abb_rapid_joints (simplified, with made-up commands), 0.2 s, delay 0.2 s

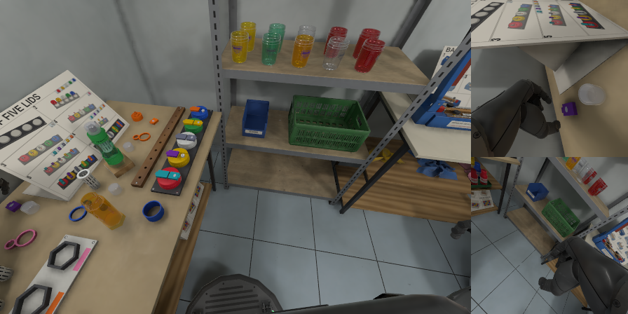R joints -35 27 81 127 77 -99 -26, 136 -521 985, 0 -1 -100, 100 0 0, 24, tips 15 19 124, 15 74 126, 6 43 74, -10 40 66, -22 39 60. L joints 59 74 -85 51 101 -21 -38, 453 731 856, 3 42 -91, -100 6 0, 25, tips 15 -19 125, 15 -74 126, 7 -43 74, -10 -40 66, -21 -39 60. Torso joints 341. Base. Camera 71 -7 1429, 64 -7 -76, -11 -99 0
T_ROB_R: MoveAbsJ [-34.6,26.5,81.5,127.3,76.9,-99.1,-26.3], v10, fine, tool0;
T_ROB_R: g_MoveTo 24.2;
T_ROB_R: Set_thumb [15.2,19.5,124.3];
T_ROB_R: Set_index [15.3,74.0,125.6];
T_ROB_R: Set_middle [6.3,43.3,74.2];
T_ROB_R: Set_ring [-9.8,40.2,66.3];
T_ROB_R: Set_little [-21.5,39.2,59.7];
T_ROB_L: MoveAbsJ [58.7,74.2,-84.9,51.2,100.7,-21.2,-38.3], v10, fine, tool0;
T_ROB_L: g_MoveTo 24.6;
T_ROB_L: Set_thumb [15.1,-19.2,124.6];
T_ROB_L: Set_index [15.1,-74.3,125.9];
T_ROB_L: Set_middle [6.5,-43.2,74.1];
T_ROB_L: Set_ring [-9.6,-39.9,65.7];
T_ROB_L: Set_little [-21.2,-39.2,59.6];
Set_torso [340.7];
Set_base [0.0,0.0,0.0];

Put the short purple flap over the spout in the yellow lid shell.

T_ROB_R: g_MoveTo 24.5;
T_ROB_R: Set_thumb [15.1,20.2,124.3];
T_ROB_R: Set_index [15.7,74.4,126.4];
T_ROB_R: Set_middle [6.0,43.4,74.8];
T_ROB_R: Set_ring [-9.9,40.3,66.9];
T_ROB_R: Set_little [-20.5,39.0,59.4];
T_ROB_L: MoveAbsJ [58.9,73.7,-85.0,50.9,100.1,-21.3,-37.7], v10, fine, tool0;
T_ROB_L: g_MoveTo 24.3;
T_ROB_L: Set_thumb [15.2,-19.2,124.6];
T_ROB_L: Set_index [15.0,-74.4,125.9];
T_ROB_L: Set_middle [6.5,-43.2,74.2];
T_ROB_L: Set_ring [-9.6,-40.0,65.3];
T_ROB_L: Set_little [-21.1,-39.3,60.0];
